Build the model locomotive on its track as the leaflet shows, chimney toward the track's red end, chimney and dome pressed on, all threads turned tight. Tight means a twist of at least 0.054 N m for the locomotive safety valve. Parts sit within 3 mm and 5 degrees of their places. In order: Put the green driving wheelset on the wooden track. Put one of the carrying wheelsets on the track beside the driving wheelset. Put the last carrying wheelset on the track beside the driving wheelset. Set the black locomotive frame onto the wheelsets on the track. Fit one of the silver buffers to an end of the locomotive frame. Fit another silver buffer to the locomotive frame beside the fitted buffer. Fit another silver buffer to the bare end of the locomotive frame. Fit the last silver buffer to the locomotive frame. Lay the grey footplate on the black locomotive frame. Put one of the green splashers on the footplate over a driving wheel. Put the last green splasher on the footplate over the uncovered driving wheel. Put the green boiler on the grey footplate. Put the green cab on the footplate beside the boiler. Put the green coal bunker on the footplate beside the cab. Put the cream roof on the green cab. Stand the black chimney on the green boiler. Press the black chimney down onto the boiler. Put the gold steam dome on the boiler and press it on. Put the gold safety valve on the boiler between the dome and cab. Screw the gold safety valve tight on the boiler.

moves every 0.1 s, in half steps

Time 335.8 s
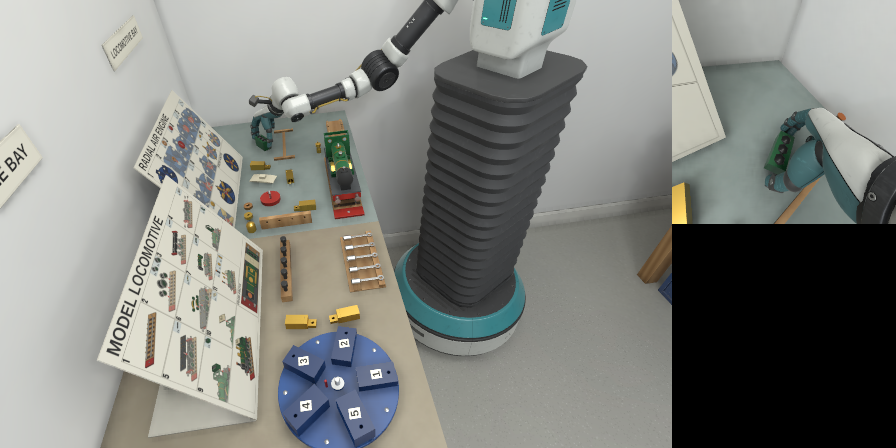C543 R422670550480597483436500577074t515502624i524591626m507591625r490540566l478539560e527619557

hold
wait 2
Rt500506500i500496500m500495500
hold
Rt500506500i500496500m500495500
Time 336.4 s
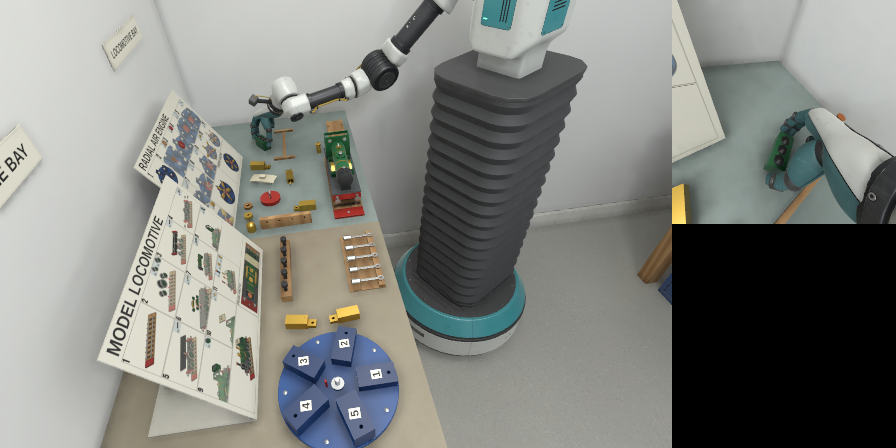C543 R421670550480597483436500577067t515506624i524588626m507588625r490540566l478539560e527619557

Rt500505500i500496500m500495500
Rt500505500i500495500m500495500
Rt500505500m500495500
Rt500504500i500495500m500495500
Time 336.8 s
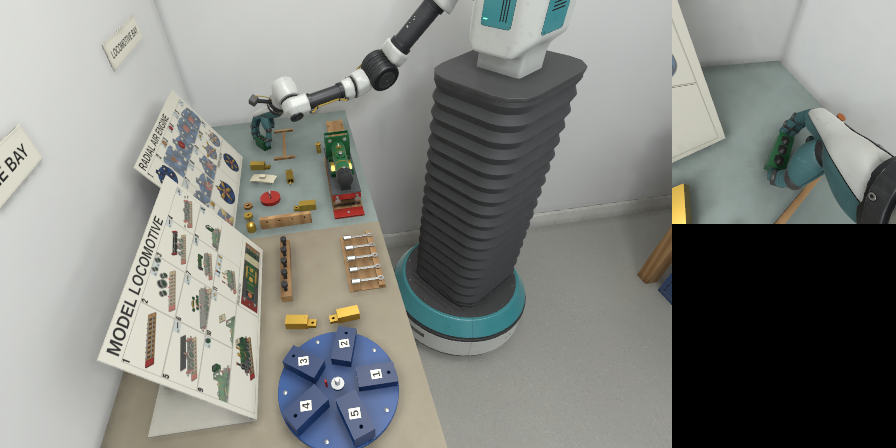C543 R421670550480597483436500577057t515511624i524583626m506583625r490540566l478539560e527619557

Rt500499500i500495500m499500500
Ri500495500
Rt500506500i500499500m500498500
Rt501516499i499496500m500493499r500501498l501501498
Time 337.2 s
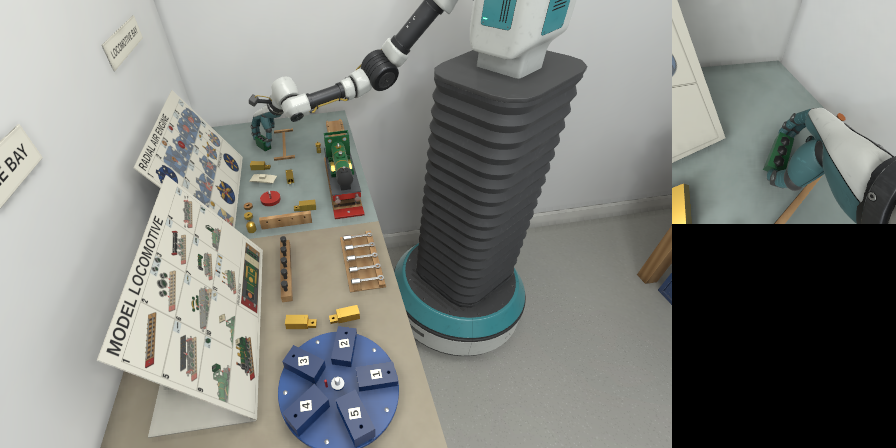C543 R421670550480597483436500577055t515511624i524581626m506582625r490540566l478539560e527619557

Rt502524497i499492499m500489498r500500497
Ri499490499l501500497
Rt501522496i499488498m500488497r500500497l500500498
Rr500500497l500500498
Rt501522496l500500498
Rr500500497l501501498
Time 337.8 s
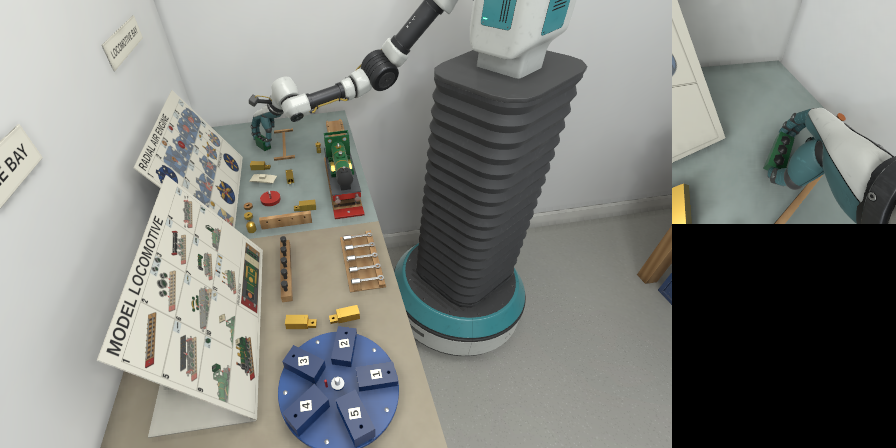C543 R421670550480597483436500577052t515513624i523581625m506581625r490540561l479540555e527619557

R503492500
R503476500m500489498r500501497l500501498
R503458500
R503450500
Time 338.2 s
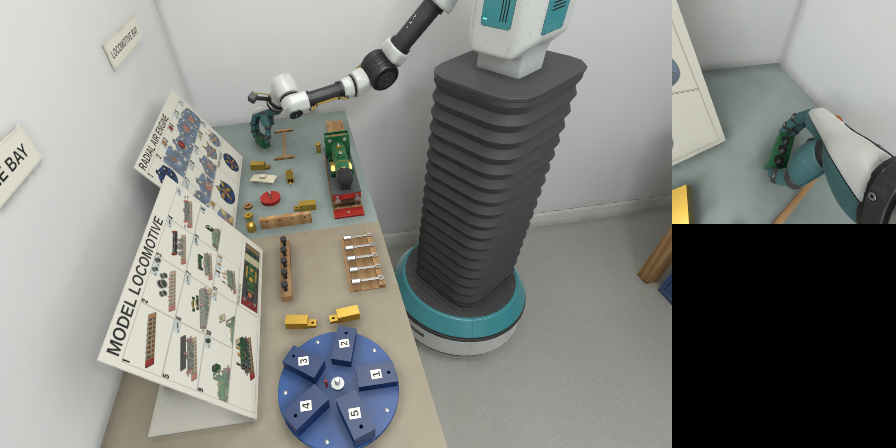C543 R421667550480597483436500577052t515513624i523581625m506581625r490541558l479541553e527619558

R507450498500498500500r500501498l500501498
R513440493500496500500
R523430487500490500500
R539432480500482500500r499501499
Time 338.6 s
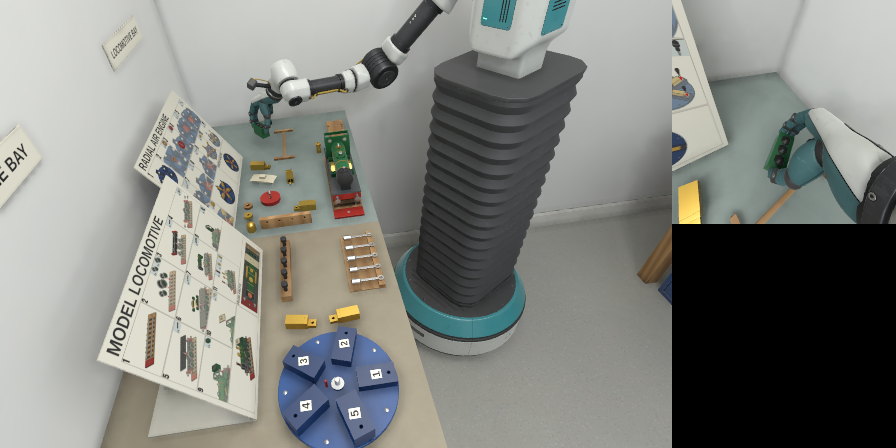C543 R423655549480596483434500575052t515513624i523581625m506581625r490542556l478542551e527619562

R558444472500476500500
R576458463500468500500
R587474455500462500500
R596486451500460500500
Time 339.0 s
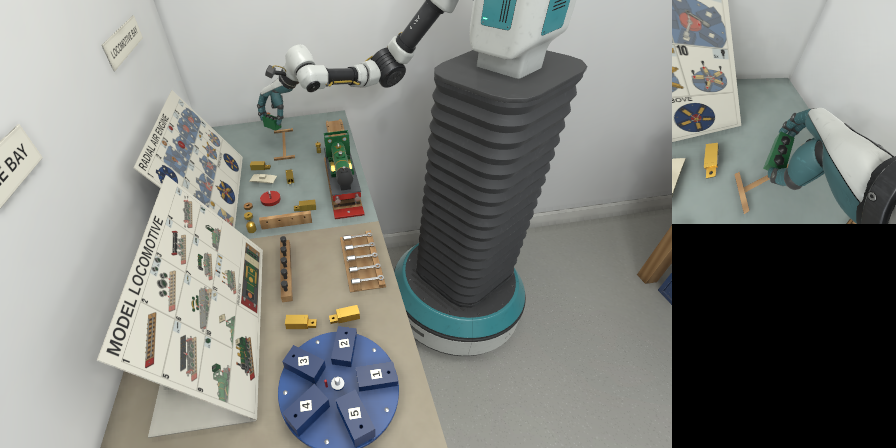C543 R437647542484597479420500560052t515513624i523581625m506581625r490542556l478542551e536623571

R597494449500460500500
R594498450498458499500
R594498450498458499500
R595498448498458499500
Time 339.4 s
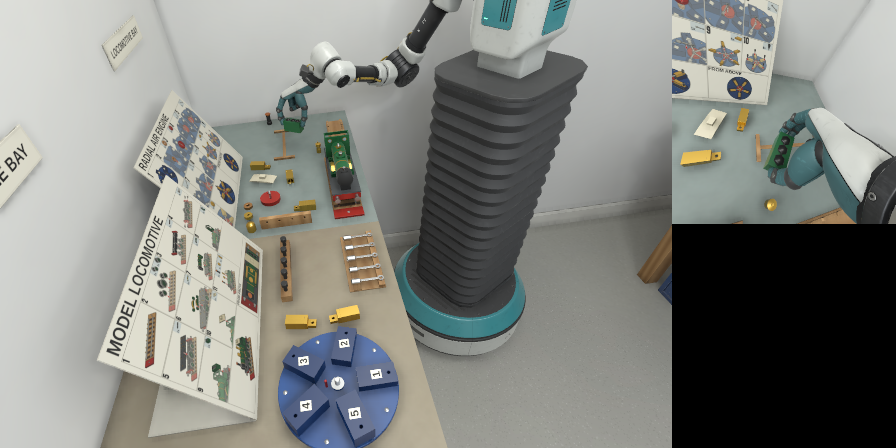C543 R457647533490597476406499535052t515513624i523581625m506581625r490542556l478542551e548627579

R595498448498458499500
R595500448500458500500
R592502448500460500500
R584504452498464499500
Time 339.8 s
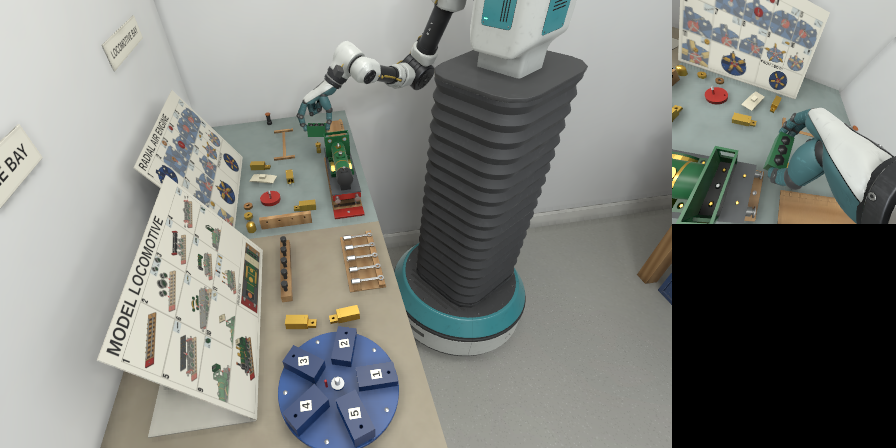C543 R476647523498597474400499507052t515513624i523581625m506581625r490542556l478542551e561632579

R572508458500468497500
R552514470501476498500
R531516481500486500500
R515510491
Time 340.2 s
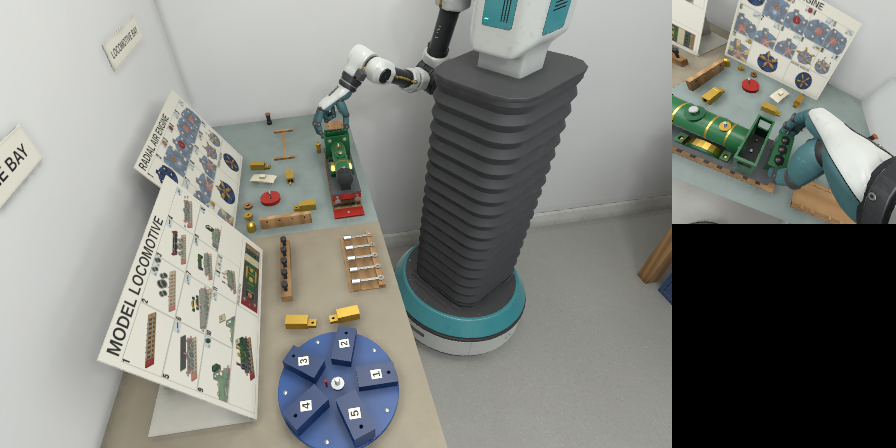C543 R487650517502597474401500490052t515513624i523581625m506581625r490542556l478542551e571635574

R505504497498498499500
hold
hold
hold
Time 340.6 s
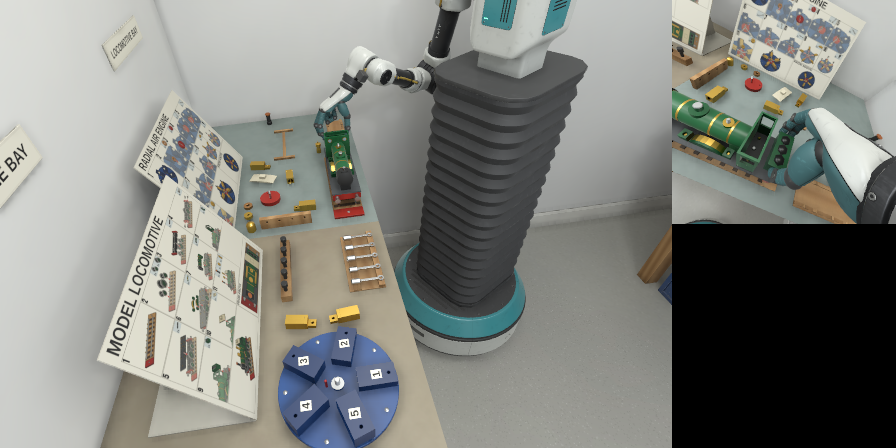C543 R488651516503596474401500489052t515513624i523581625m506581625r490542556l478542551e572634575

hold
hold
R501496496
R499498494
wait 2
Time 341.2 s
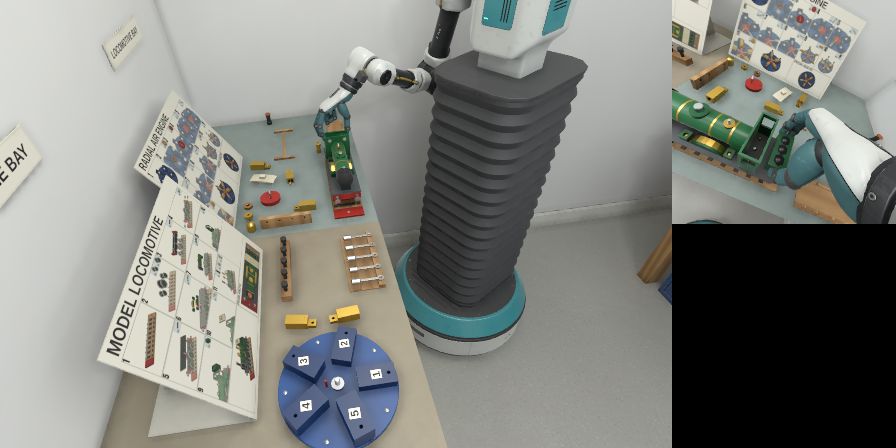C543 R488651516503596474401500489052t515513624i523581625m506581625r490542556l478542551e572635574

hold
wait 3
R501498496
R501502493503498500500
R503506490
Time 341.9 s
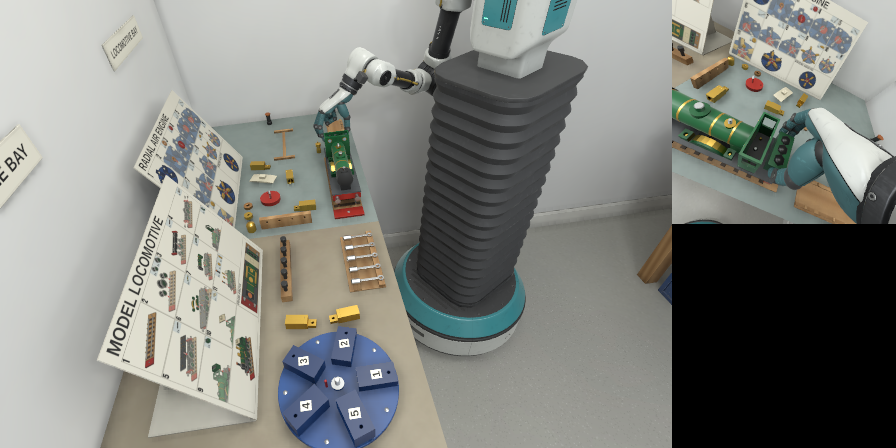C543 R488651515504597475401501488052t515513624i523581625m506581625r490542556l478542551e572635573

R503508490i500490499r500501500
R502508491502500501500
R502508494
R502506497
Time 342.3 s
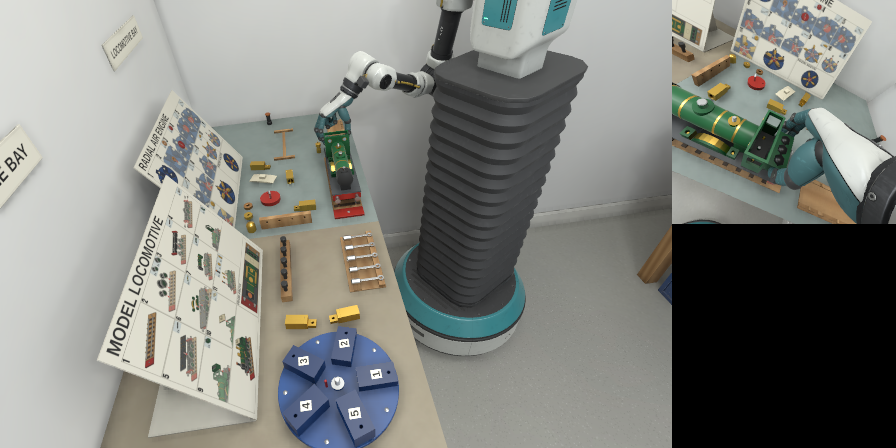C543 R488654514503597475401500488052t515513624i524581625m506581625r490543556l478542551e574636570

R501506498
R501506498
R500506497
hold
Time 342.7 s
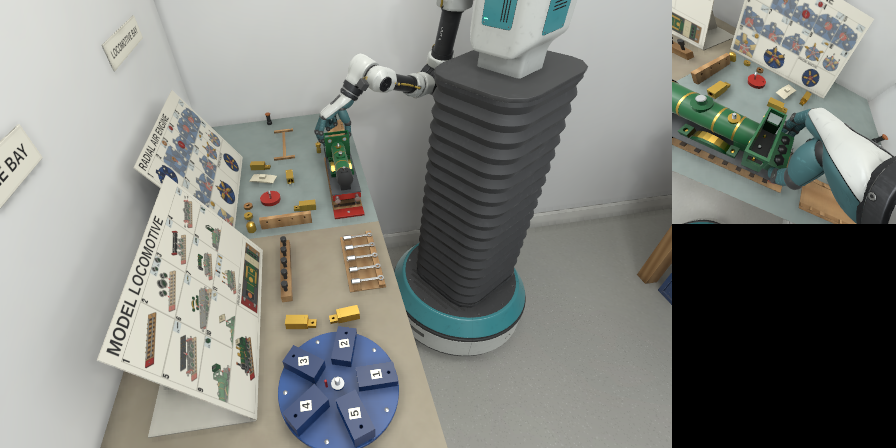C543 R488655514503597475401500488052t515513624i524581625m506581625r490543556l478542551e575636570

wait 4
Rt501514499i499494500m499493499
Rt500502500i500499500m500499500
Rt500498500i500502500m500502500
Rt500496500i500504500m500504500
Rt500492500i500508500m500508500r500499501l500499501
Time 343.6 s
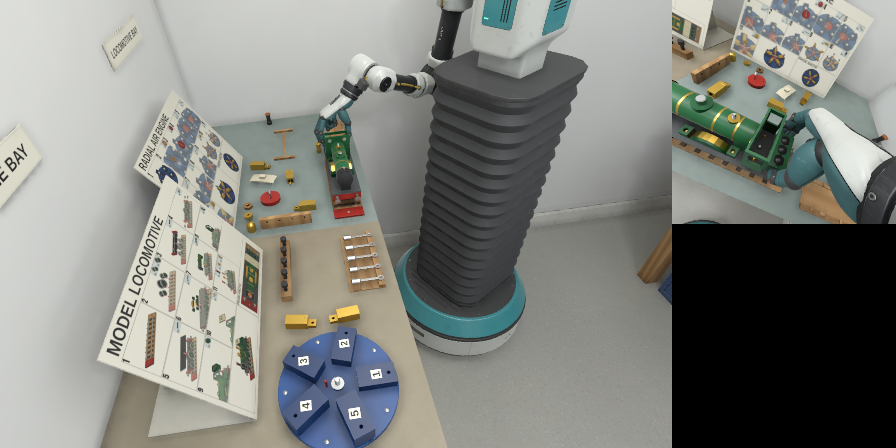C543 R488655514503597475401500488057t515510624i524583625m506583625r490543556l478542551e575636570

Rt500489500i500509500m500509500r500500503l500500503
Rt500493500i500506500m500506500r500499504l500499504
Rt500497500r500497504l501497504
Rr500498506l501498505
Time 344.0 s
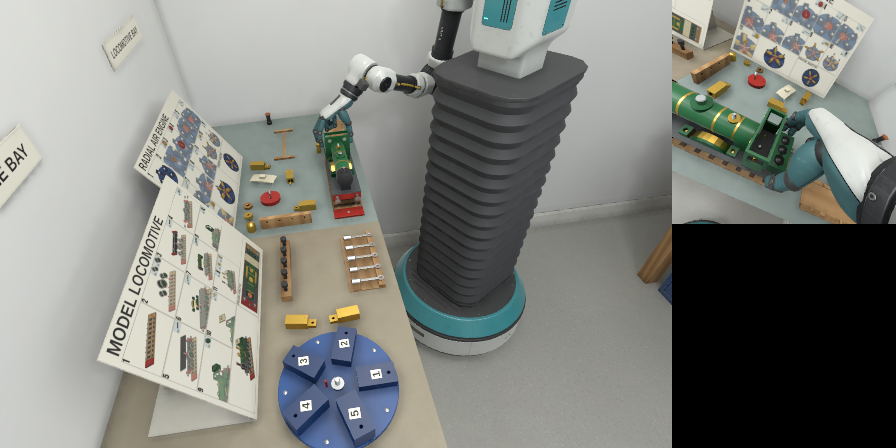C543 R488655514503597475401500488074t515502624i524591625m506591625r490541560l478540555e575636570

hold
R501490498r500500504
R501468498l500500502
R501450498
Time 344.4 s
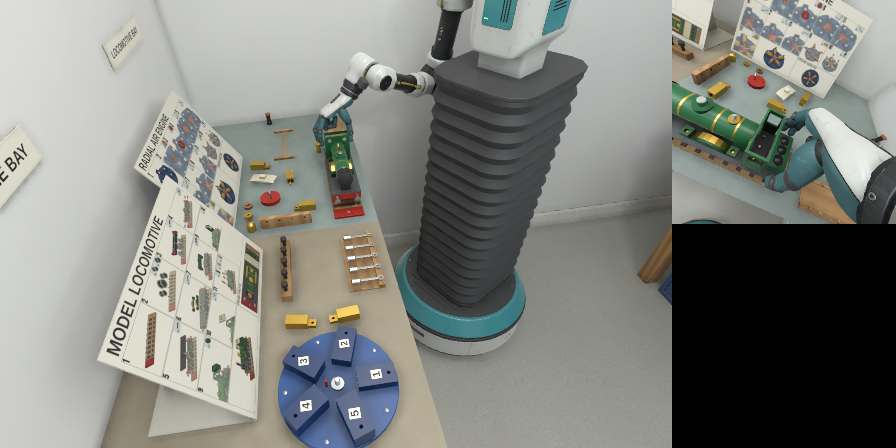C543 R488653514503597475401500488074t515502624i524591625m506591625r490540565l479539559e574636570

R500446497r500500501
R500448497501498498500
R498444496
R495438493503494500500
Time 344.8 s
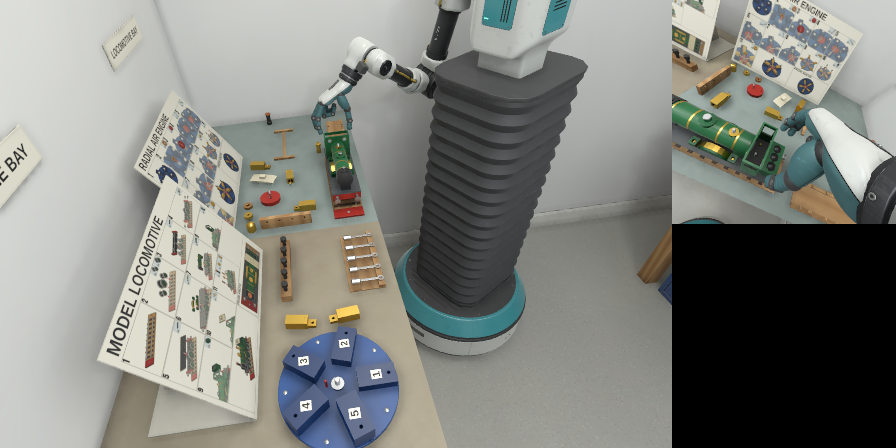C543 R488642514504597476401501487074t515502624i524591625m506591625r490540566l478539560e568635569

R491434493504490501500
R486436492506488499500
R486446492504488498500
R485454490504486498500
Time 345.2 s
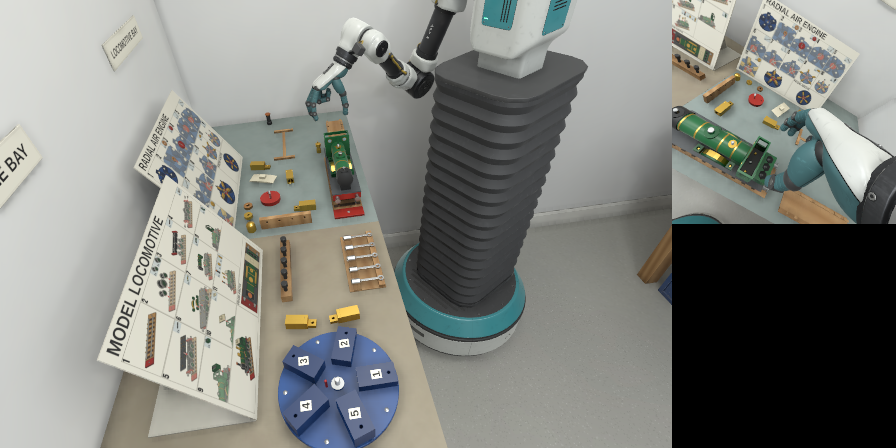C543 R486630513506598479402501480074t515502624i524591625m506591625r490540566l478539560e556633568

R478450485507478498500
R471448482510472497500
R465456480511468499500
R462468480511468499500
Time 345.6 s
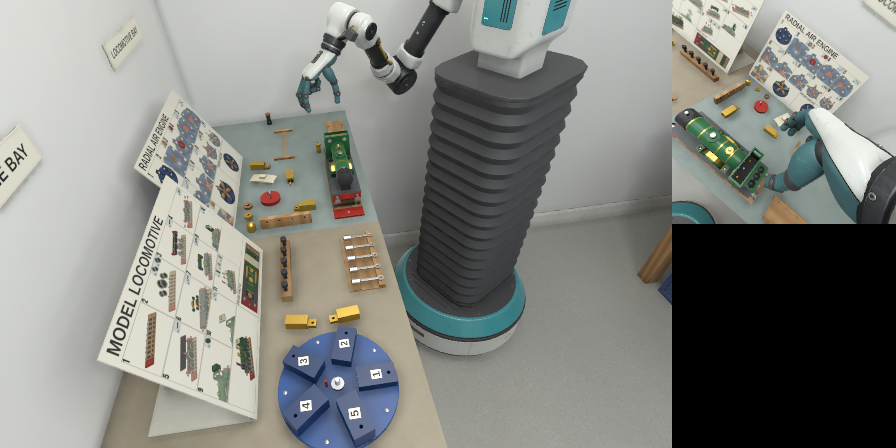C543 R480621511510599486407504463074t515502624i524591625m506591625r490540566l478539560e541627566

R468480482508470499500
R474488484508474499500
R474494484508474499500
R471496482508472499500
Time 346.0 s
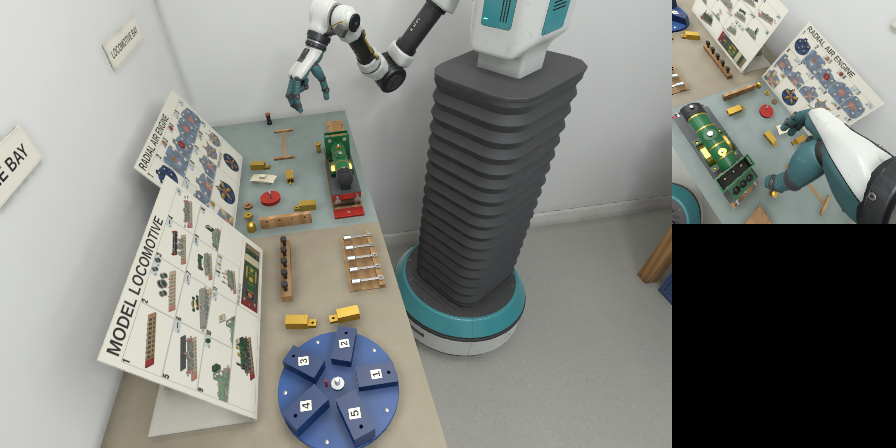C543 R474619508513599495417509445074t515502624i524591625m506591625r490540566l478539560e533623561

R465498480511468499500
R463498478512464497500
R465496480511466499500
R472496483508472499500
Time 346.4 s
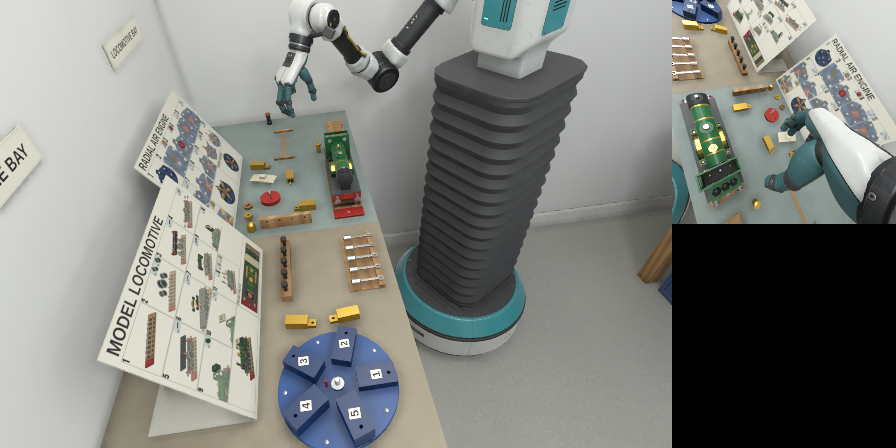C543 R466619505515599506432515428074t515502624i524591625m506591625r490540566l478539560e526618552

R482496488507480501500
R491496493504486501500
R497496498
hold
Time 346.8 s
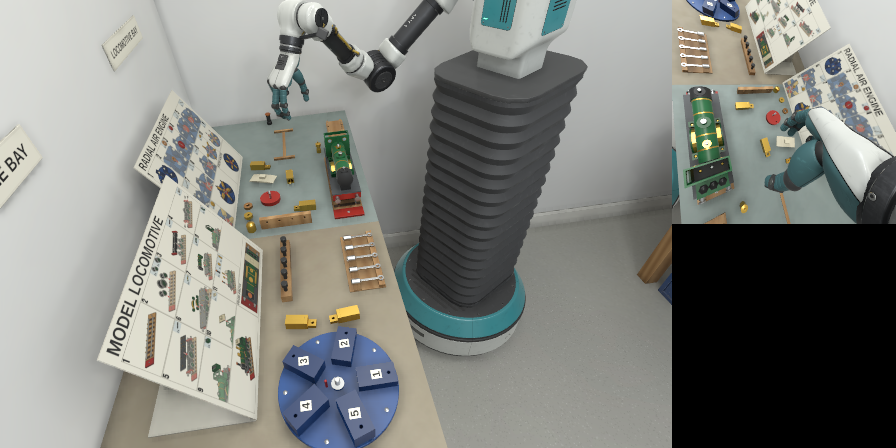C543 R463619503514598511440518422074t515502624i524591625m506591625r490540566l478539560e523616548

hold
hold
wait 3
R504496501
hold
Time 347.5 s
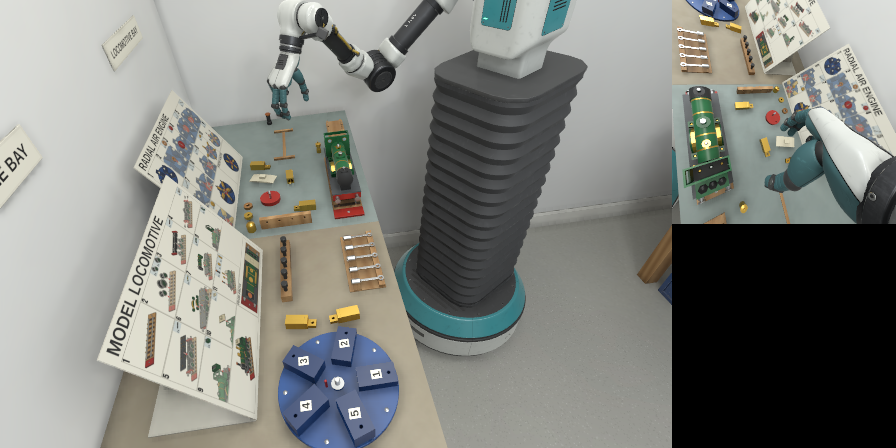C543 R463619503514598511440517422074t515502624i524591625m506591625r490540566l478539560e523616548

hold
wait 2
Rt500498500i498504500m499491498
Rt500493500i495509500m499472487
Rt500489499i493512499m499456465
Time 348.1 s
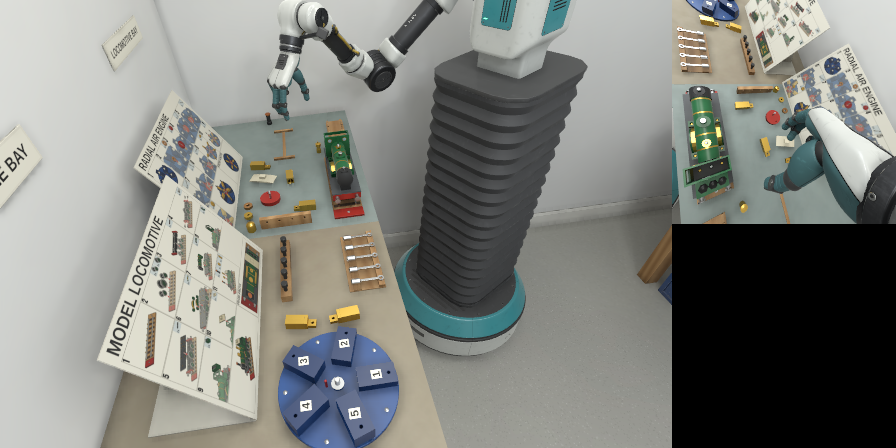C543 R463619503514598511440517422072t515497625i521598626m505572618r490540566l478539560e523616548

Rt500489498i493510498m500465458
Rm501481463
Rt500496499m501495481
hold
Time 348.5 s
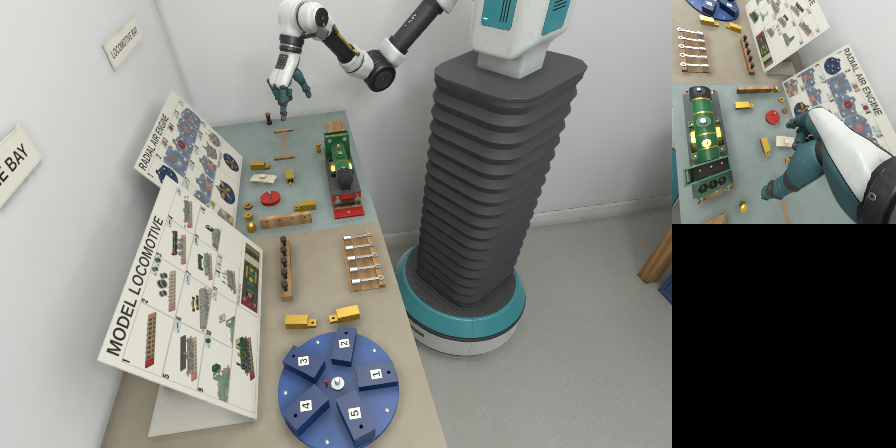C543 R463619503514598511440517422070t515488623i515603624m506544576r490540566l478539560e523616548

Rm500499498
hold
Rm500500499
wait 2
B506504493
B515511482
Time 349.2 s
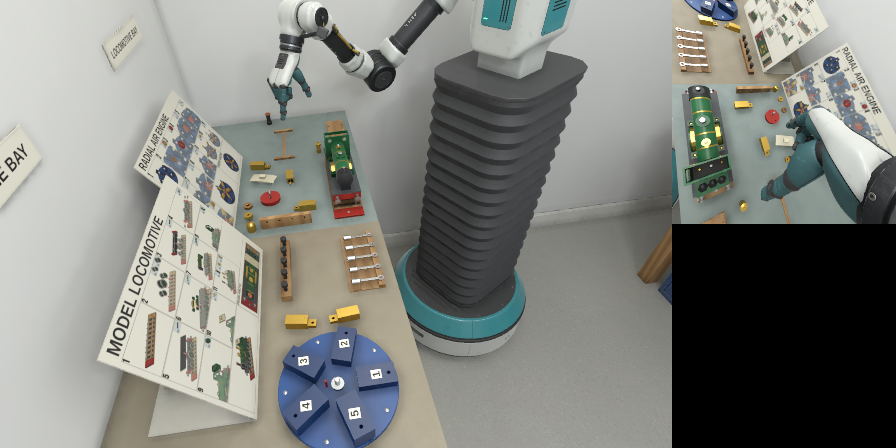C543 R462619505514598511439517423071t515488623i515603624m506544574r490540566l478539560e523616548

B525519470
B533524461
B540528455
R498500493 B542530452
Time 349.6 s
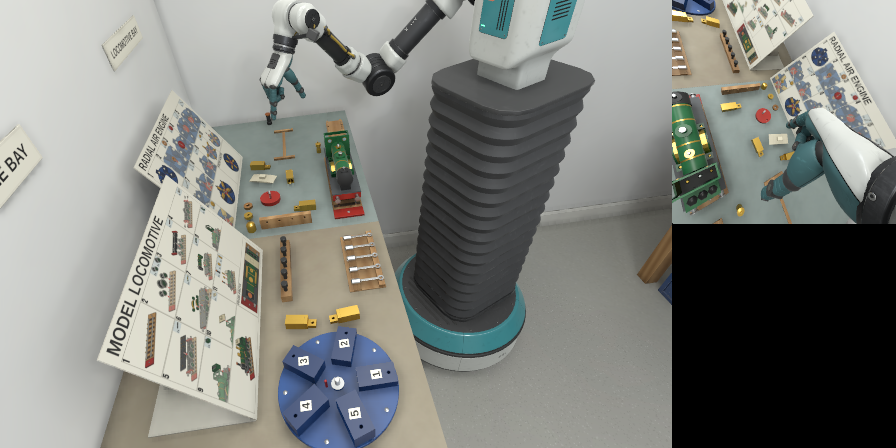C543 R456619503515598509430517431071t515488623i515604624m506544574r490540566l478539560e522616540

B540529454
B536525458
B528520467
B519513477
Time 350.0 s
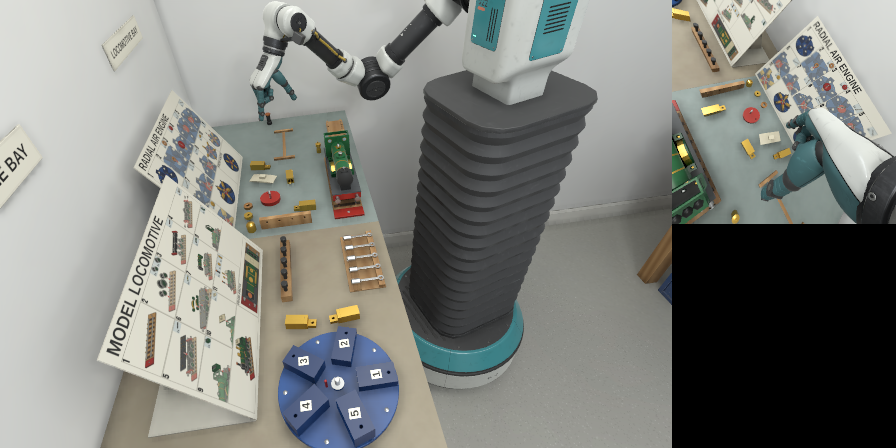C543 R449619505516598508422518439071t515488623i515604624m506544574r490540566l478539560e519616535

R508496503500500500500 B508506490
hold
hold
hold
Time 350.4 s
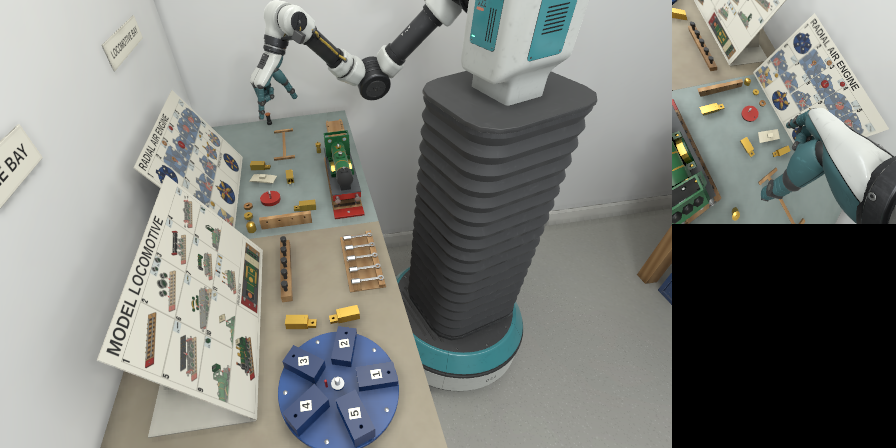C543 R450619506516598507422518440071t515488623i515604624m506544574r490540566l478539560e519616534

hold
hold
hold
hold
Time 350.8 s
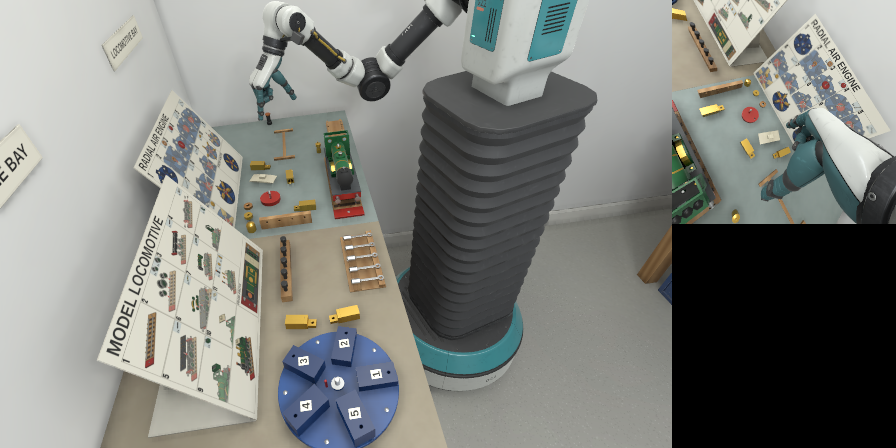C543 R449619505517598508422518440071t515488623i515604624m506544574r490540566l478539560e519616532

hold
hold
hold
hold
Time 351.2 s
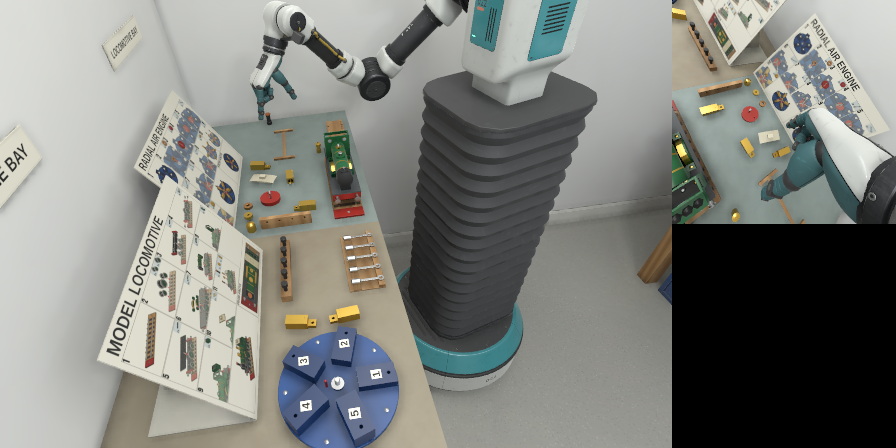C543 R449619505517598508422518440071t515488623i515604624m506544574r490540566l478539560e519616533

hold
hold
hold
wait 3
R495514496499492502500t500508502i500496501
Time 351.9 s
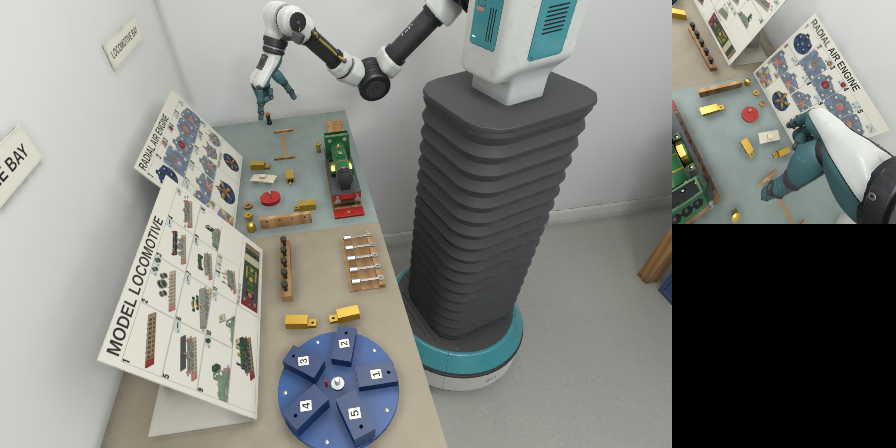C543 R449619505516598508422518440071t515488623i515604624m506544574r490540566l478539560e519616533

R488532493498484503500t500518502i500488501
R477556490496476505500i500488500
R472566488495470506500t500512500i500492499
R470574486494468508500t500510499i500491499
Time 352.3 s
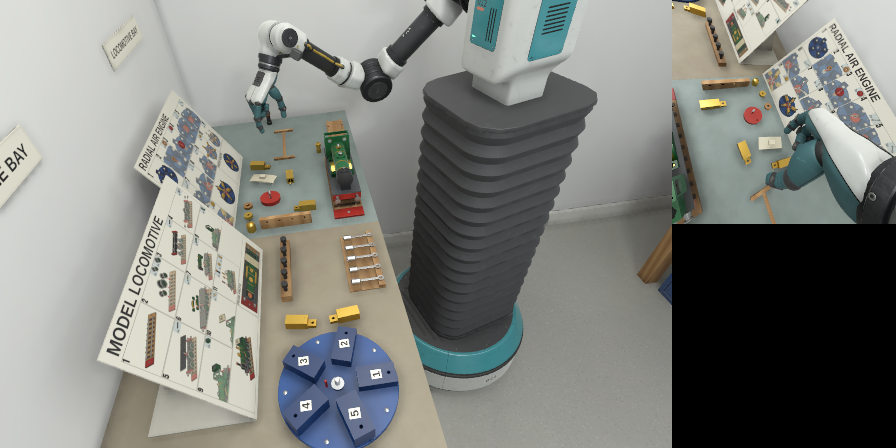C543 R444632503512599507434514426046t515506625i515590625m506544574r490540566l478539560e520617533

R473570486494468508500t500502500i500496501
R477558490495474506500t500510499i500488500m500500498r500500498l501500498
R483542492495480506500t500502500i500497500m501500500r500501500l501500500
R485538493496482505500t501510499i501490499m500500499r500500499l501500499
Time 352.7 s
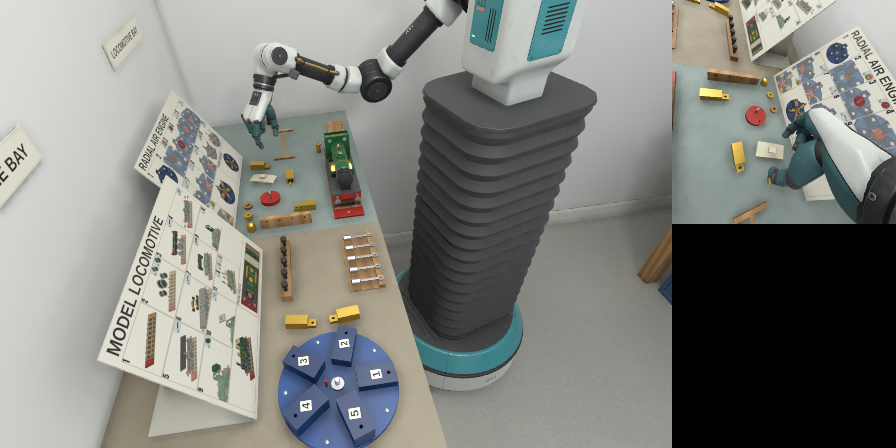C543 R438643501507600505447508415034t515513624i515581625m506544573r490540565l479539559e520617532

R483544492496480505500t500499500i500501500m500500501r500500501l500500501
R476558488493474505500
R470570489492468507500
R470570489494468508500
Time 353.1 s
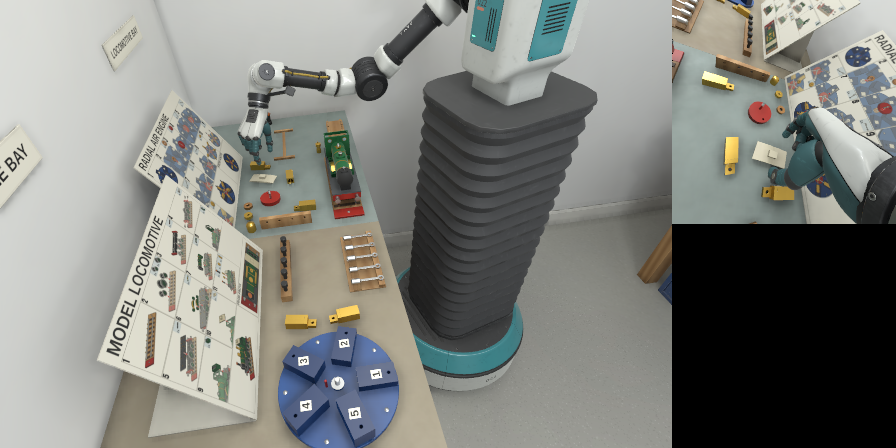C543 R433657499504600502465503407034t515513624i515581625m506544574r490540566l479539560e516614529

R473562489494470508500
R481546492496478505500
R489528494499486504500
R498512496499492504500
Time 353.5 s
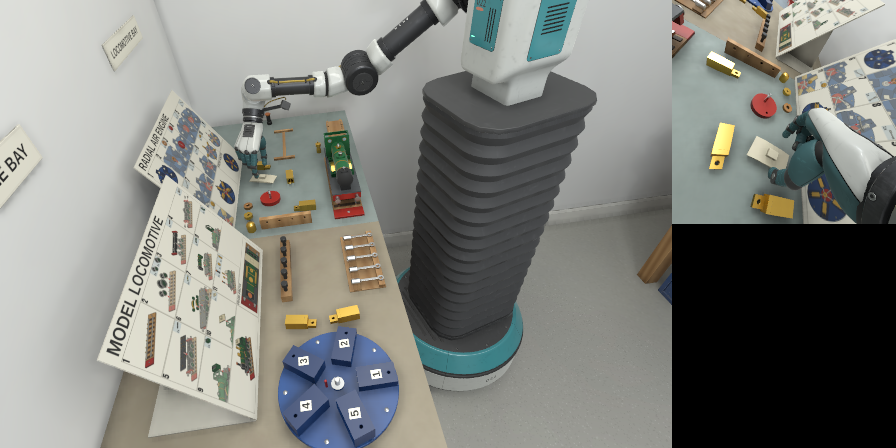C543 R428666498500600500478500402035t515513624i515581625m506544574r490540566l479539560e510607524

hold
R504496501500500500500
hold
hold
hold
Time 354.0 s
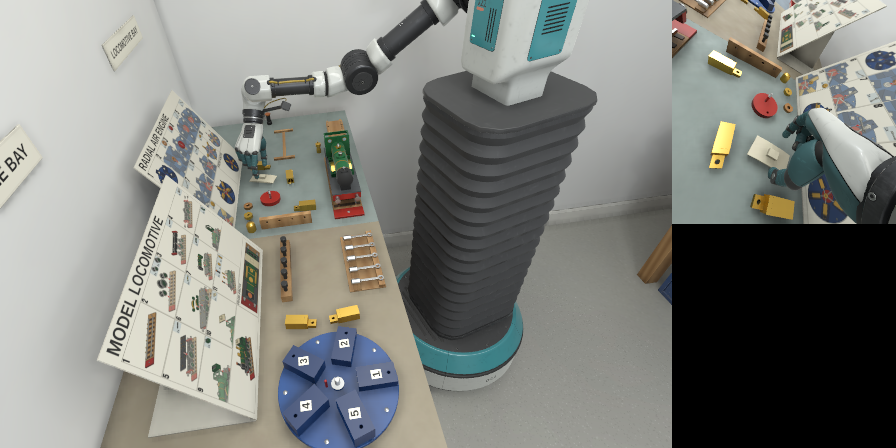C543 R429666498500600500479500402035t515513624i515581625m506544574r490540566l479539560e509607524

R503516500
R504532501
R504538501
R503526500
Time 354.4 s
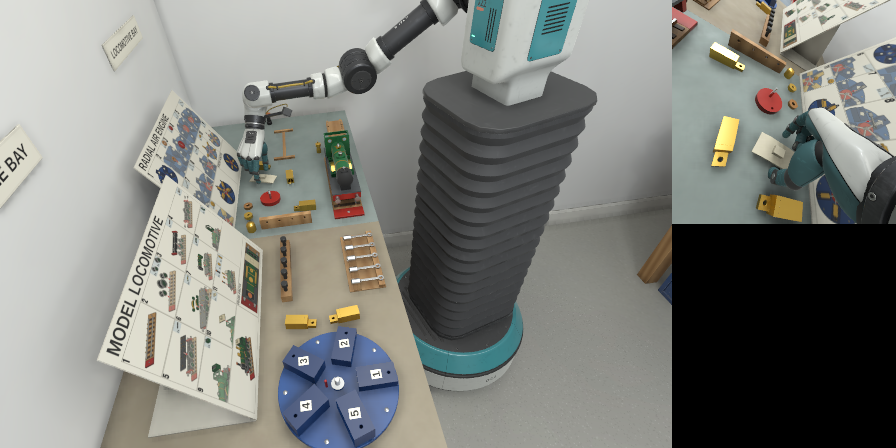C543 R429672498500600500479500402035t515513624i515581625m506544574r490540566l479539560e508605523

R503514500
hold
hold
hold
hold
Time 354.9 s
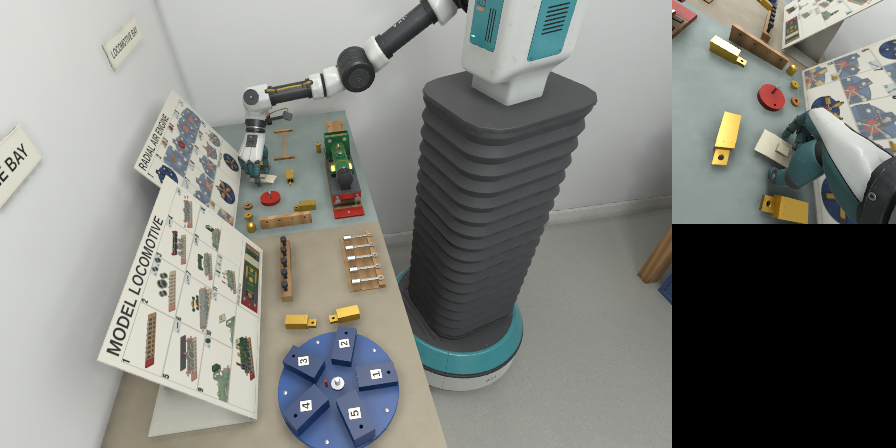C543 R429674498500600500479500402035t515513624i515581625m506544574r490540566l479539560e507604522

hold
hold
R506494499
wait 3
R503496500t500505500i500495500
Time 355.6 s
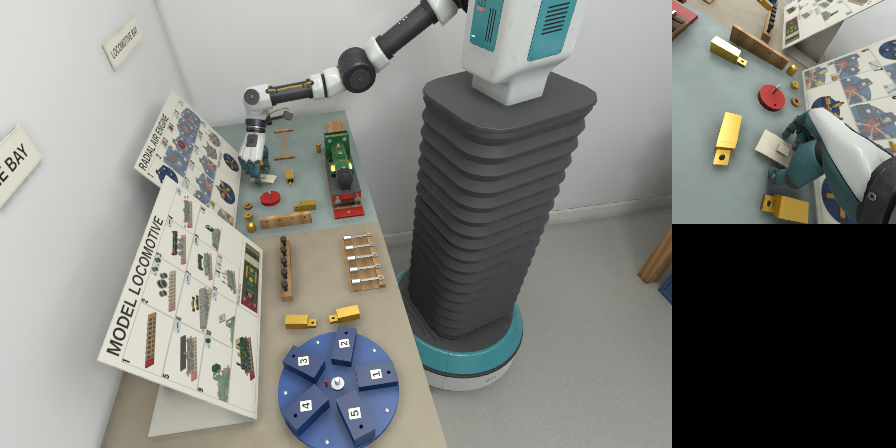C543 R429674498500600500478500402035t515513624i515581625m506544574r490540566l479539560e508605522

hold
Rt500505500i500495500
Rt500504500i500495500
Rt500503500i500495500
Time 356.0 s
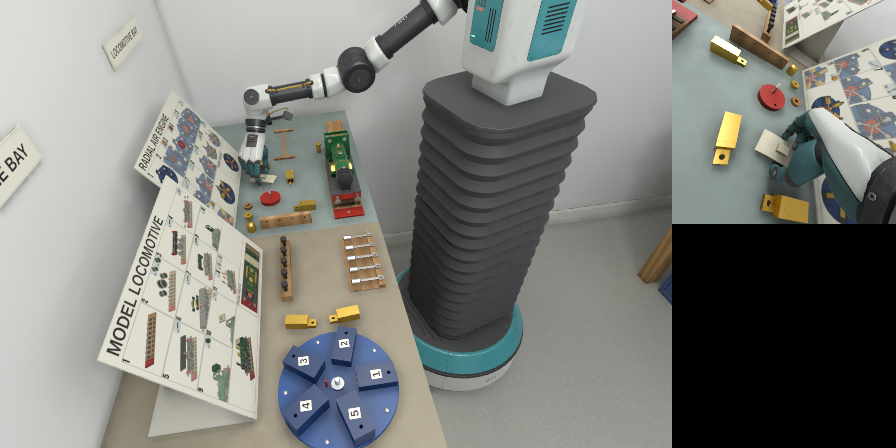C543 R429674498500600500479500402027t515518624i515576625m506544574r490540566l479539560e507604522

Rt500503500i500495500
Rt500503500i500495500
Rt500504500i500495500
Rt500500501i500499500
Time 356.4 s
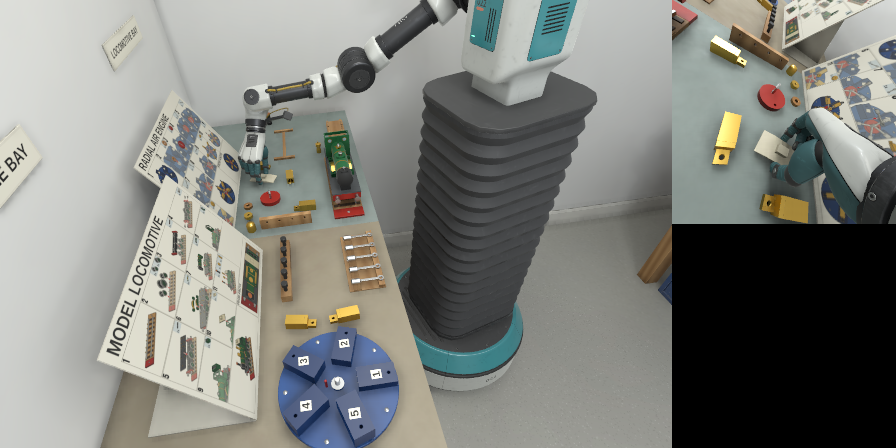C543 R429674498500600500479500402022t515521624i515571626m506544574r490540566l479539560e507604522

Rt500505499i500494498m500500499r500500499l500500499
Rt501512498i501487497m500500497r500500497l500500497
Rt502518496i502483496l501500497
Rt501517496i502484496m500500497r500500497
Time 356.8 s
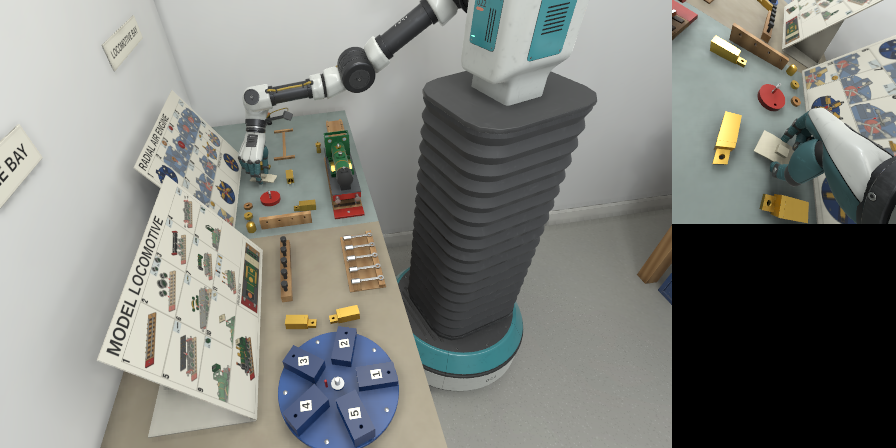C543 R429674498500600500479500402020t515521624i515569625m506544571r490540563l479539557e507604522

Rt501518496i502483496m500500497r500500497l501501497
Rm500500497
Rm500500497r500500497
Rm500500497r500500497l500500498
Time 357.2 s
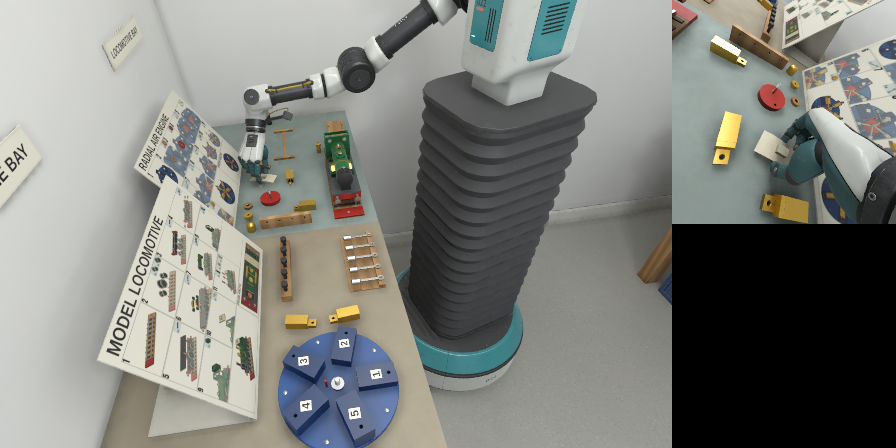C543 R429674498500600500479500402020t515522624i515569625m506544568r490540560l479540554e507604522

R504492498
R504478498m500500497r500501497l500500498
R503462500
R504456501
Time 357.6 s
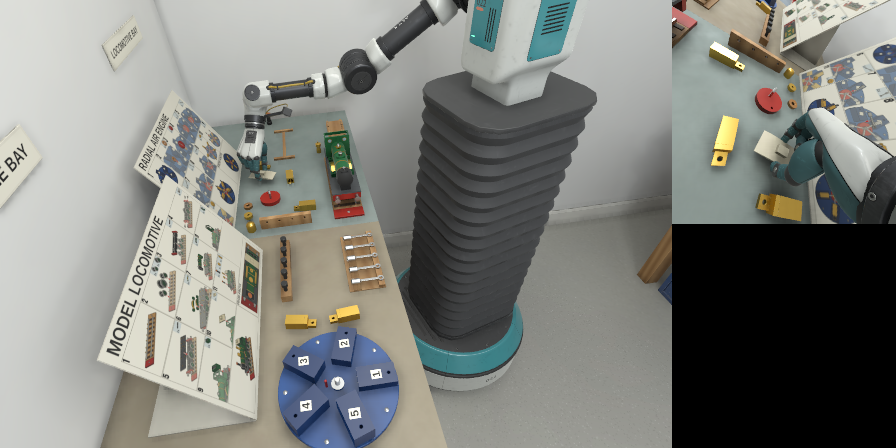C543 R429670498500600500479500402020t515522624i515569625m506544565r490541557l479540552e509606523

R507452501m500501498r499501499l500501499
R516440500
R523426500500498500500
R527428501500496500500r500502499l500501499
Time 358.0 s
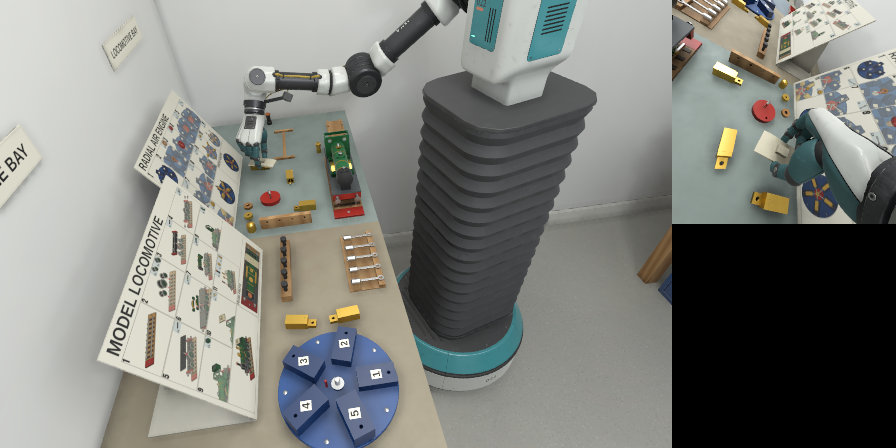C543 R431657499500600500479500402020t515522624i515569625m506545563r490542556l478541551e512610527

R529440502500494500500
R527452501
R527456501500496500500
R537448504500494500500
